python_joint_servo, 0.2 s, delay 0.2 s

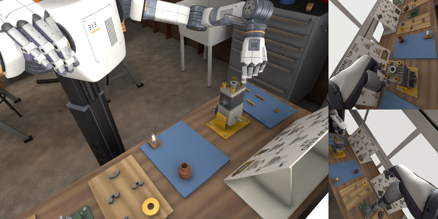R joints 51 117 2 129 -59 86 -145, 292 -343 495, 0 0 -100, 100 0 0, 96, tips 15 -12 123, 21 106 124, 4 106 125, -13 107 122, -28 104 102. L joints 69 27 -53 75 87 -82 -40, 618 90 224, -1 1 -100, -17 98 1, 8, tips 15 -31 124, 15 -62 126, 7 -44 62, -10 -42 56, -22 -41 51. Torso joints 801. Base. Camera 659 -577 668, -37 65 -67, 91 41 -10
right.servo_j([0.887, 2.036, 0.033, 2.248, -1.038, 1.505, -2.531])
right.gripper.move(0.096)
right.move_thumb(0.015, -0.012, 0.123)
right.move_index(0.021, 0.106, 0.124)
right.move_middle(0.004, 0.106, 0.125)
right.move_ring(-0.013, 0.107, 0.122)
right.move_little(-0.028, 0.104, 0.102)
left.servo_j([1.201, 0.464, -0.921, 1.313, 1.521, -1.438, -0.691])
left.gripper.move(0.008)
left.move_thumb(0.015, -0.031, 0.124)
left.move_index(0.015, -0.062, 0.126)
left.move_middle(0.007, -0.044, 0.062)
left.move_ring(-0.010, -0.042, 0.056)
left.move_little(-0.022, -0.041, 0.051)
torso.move(0.801)
base.move(0.000, 0.000, 0.000)

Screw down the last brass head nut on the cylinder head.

right.servo_j([0.888, 2.036, 0.031, 2.250, -1.041, 1.504, -2.530])
left.servo_j([1.112, 0.521, -0.931, 1.673, 0.934, -1.394, 0.393])
left.move_thumb(0.015, -0.030, 0.125)
left.move_index(0.015, -0.064, 0.126)
left.move_middle(0.007, -0.043, 0.069)
left.move_ring(-0.010, -0.040, 0.062)
left.move_little(-0.021, -0.040, 0.054)
torso.move(0.802)
